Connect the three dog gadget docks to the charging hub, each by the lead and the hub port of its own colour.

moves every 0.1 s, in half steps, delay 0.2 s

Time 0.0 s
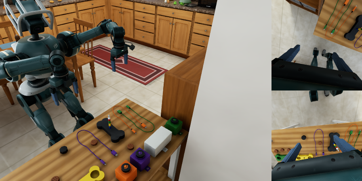C534 R418644448499600501556500583110e345600431 L479640523500600499444500417110e454597594

hold
R500496500 L500496500
R500484500e500484500 L500484500e500484500
R500466500e500466500 L500466500e500466500
R500452500e500454500 L500452500e500454500
R500446500e501452501 L500446500e499452499
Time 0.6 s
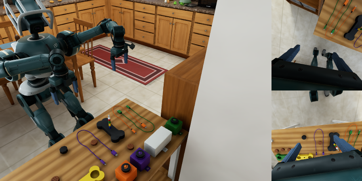C534 R418640448499600501556500583110e345596432 L479636523500600499444499417110e454593594

R500450500e501454501 L500450500e499454499
R500456500e500456500 L500456500e500458500
R500458500e500456500 L500458500e500458500
R500458500e500458500 L500458500e500458500
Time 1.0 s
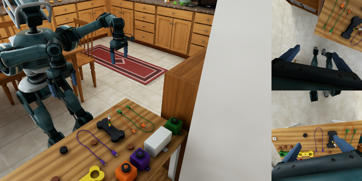C534 R418630448499600501556500583110e345586432 L479625523500600499444499417110e454583594

R500460500e500460500 L500460500e500458500
R500462500e500460500 L500462500e500458500
R500470500e500464497 L500470500e501462501
Re500478497 L500484500e503478503
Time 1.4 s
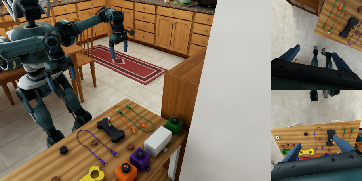C534 R418620448499600501556500583110e345578432 L479616523500600499444500417110e454574594

hold
hold
R500498500
hold
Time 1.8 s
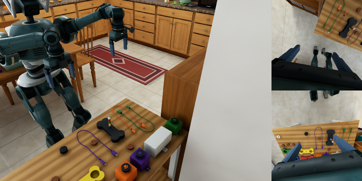C534 R418620448499600501556500583110e345575431 L479615523500600499444499417110e455572594

hold
L500500500 B502502500
B508507501
B515513502
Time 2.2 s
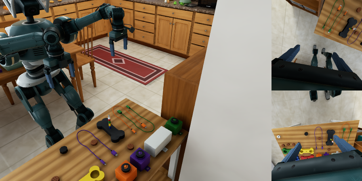C534 R418619448500600501556500583110e346575431 L479615523500600499444500417110e455572594

B521518502
B527523503
B532528504
B536531504
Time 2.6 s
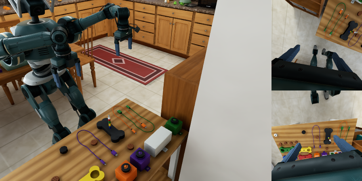C534 R432619450500600501555500583110e357575433 L492614526500600499445500417110e465572596

B539534504
B541536504
B542538505
B543538505
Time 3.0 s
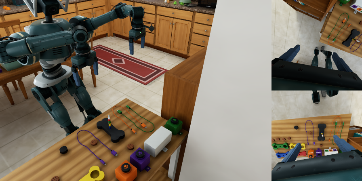C534 R455619454500600501554500584110e380575436 L514615531500600499446500416110e486572601

B542537505
B540534504
B537532504
B533529504
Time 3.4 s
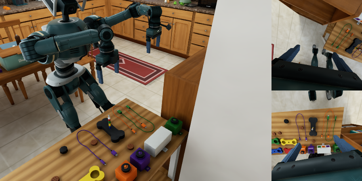C534 R480619459499600501553500585110e405575440 L538615536500600499447499415110e509572606

B528525503
B523520503
B517514502
B510509501
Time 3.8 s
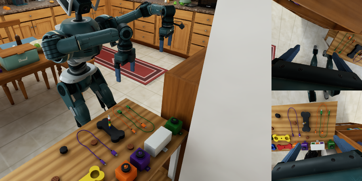C534 R496619463499600501552500585110e422575442 L553615540500600499448499415110e525572610

hold
R497498500
hold
hold
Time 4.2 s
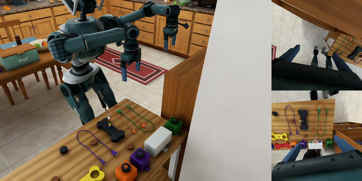C534 R497619463499600500552500585110e426575443 L555615541500600499448499415110e528572611

hold
hold
hold
R503510500501508501460
R506524500503518503460
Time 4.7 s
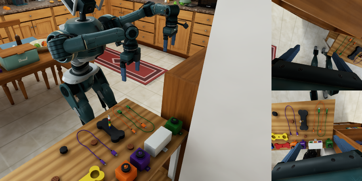C534 R498619463499600501552500585110e426575443 L555615541500600499448499415110e528572610

R509540503504534504460
R511548503507550507460
R516554504510564510460
R516554504511570508460
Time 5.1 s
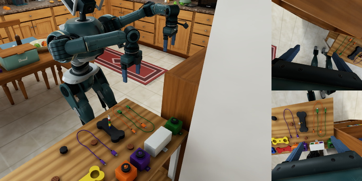C534 R499625463497600503567499575083e428578443 L555615541500600499448499415110e528572610

R516552501513574507462
R514548500514574505500e500520494
R514546500514576503500e491516492
R514544500514574500500
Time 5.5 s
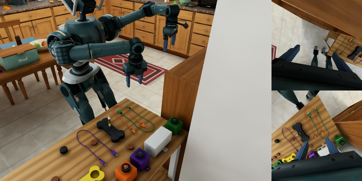C534 R502636464495599514595500532047e431583442 L555615541500600499448499415110e528572611

R514542500516574498500
R514542500515574496500
R514540497514576494500
R511540497514576494500
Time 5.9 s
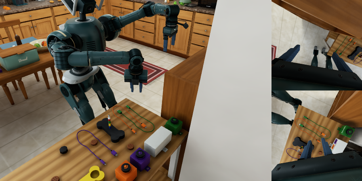C534 R506647464508596525596500471032e427587440 L555615541500600499448499415110e528572611

R513540496514576491500e466508486
R513540496511574489500
R511538494510574487500
R510540496510576487500
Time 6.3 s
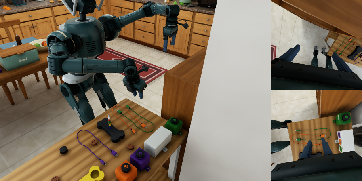C534 R508654463525594525571500430032e420590437 L555615541500600499448499415110e528572611

R508542494507576487500
R508542494505576486500
R508540494503572486500e506510500
R506540494500570486500
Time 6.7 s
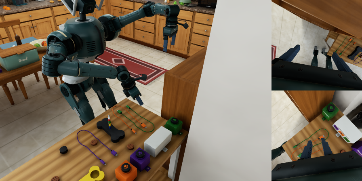C534 R510663462544589511525500403032e417590436 L555615541500600499448499415110e528572611

R507544493498572484500
R508546494497574483500
R508548494496574485500
R508550494494572486500e564552526 Le500500500
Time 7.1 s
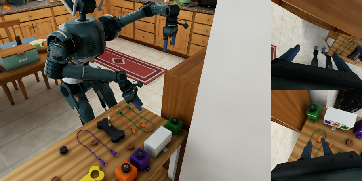C534 R511674461552583482467500406032e423597437 L555615541500600499448500415110e528572611

R507552496493564487500e568546533
R504550496493554490500e557550533
R503544497496538496500e539544526
R503536497497522497500e526530519
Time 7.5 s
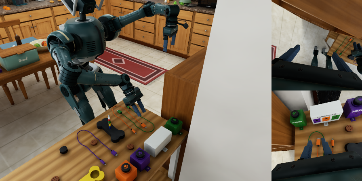C534 R512683460545578457432500427032e435608443 L555615541500600499448500415110e528572610

R503526497e514516511
R501514499500502500500
R501504501
hold
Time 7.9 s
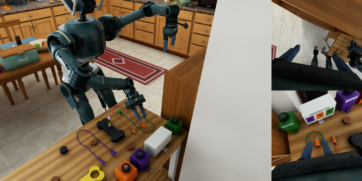C534 R513690460540577450422500438032e439613446 L555615541500600499448499415110e528572610

hold
hold
R503510497
R506520497
R507536498500502500500
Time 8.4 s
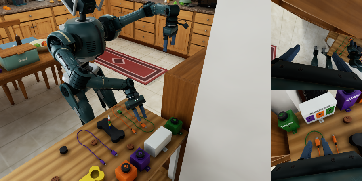C534 R513692459540577450422500438032e439613446 L555615541500600499448499415110e528572610

R507544496
R503544497
R501534499
R500522500
